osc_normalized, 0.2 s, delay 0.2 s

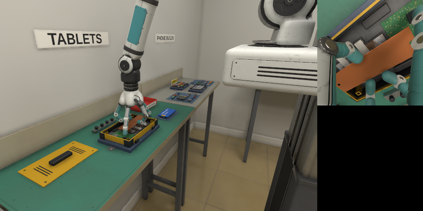R 541 35 47, 0 0 -100, 100 0 0, 44, tips 0 -31 133, 98 -32 141, 17 24 132, -16 24 132, -98 -32 141. Base. Camera 105 640 401, 43 -83 -35, -89 -46 1

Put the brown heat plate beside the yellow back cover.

[0.066, 0.173, 0.060, 0.000, 0.000, 0.000, 0.50, 0.000, 0.000, 0.000, 0.000, 0.000, 0.000, 0.000, 0.000, 0.000, -0.006, -0.005, -0.006, 0.000, 0.000, 0.000, 0.000, 0.000, 0.000]
